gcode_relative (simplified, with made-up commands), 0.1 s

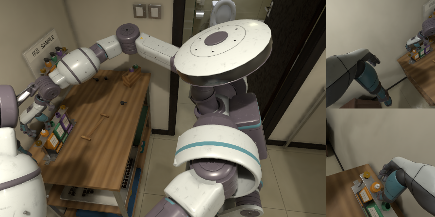R 875 5 980, 0 0 -100, 82 58 0, 42, tips 16 26 152, 34 89 154, 9 89 154. L 608 306 1306, 0 0 -100, -100 0 0, 119, tips 21 14 152, 30 -130 154, 6 -130 154. Base. Camera 157 497 1761, 14 -70 -70, -98 -20 1

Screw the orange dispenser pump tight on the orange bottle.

T1 G91 G1 X-3.3 Y-1.7 Z0.1 A0.0 B0.0 C0.0 S43.1
T1 M100 (thumb) 1.0 0.2 0.5
M100 (base) -0.1 0.1 0.0
